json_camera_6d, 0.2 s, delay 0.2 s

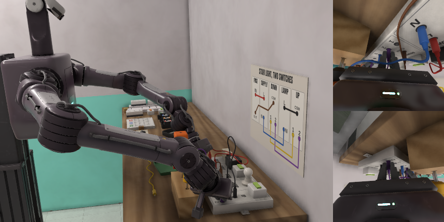R 165 258 1006, 39 49 78, -88 -4 47, 10. L 148 220 1163, 44 84 -31, 79 -19 58, 11. Base. Camera 546, -5 -97 -23
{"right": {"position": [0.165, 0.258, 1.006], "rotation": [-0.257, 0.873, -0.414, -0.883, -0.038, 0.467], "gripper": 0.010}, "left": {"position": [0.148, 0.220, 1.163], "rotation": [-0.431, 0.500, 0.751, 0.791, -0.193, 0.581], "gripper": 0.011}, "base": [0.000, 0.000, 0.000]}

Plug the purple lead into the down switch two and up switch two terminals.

{"right": {"position": [0.169, 0.261, 1.006], "rotation": [-0.253, 0.876, -0.411, -0.884, -0.037, 0.465], "gripper": 0.000}, "left": {"position": [0.149, 0.222, 1.164], "rotation": [-0.436, 0.486, 0.757, 0.791, -0.194, 0.580], "gripper": 0.000}, "base": [0.000, 0.000, 0.000]}
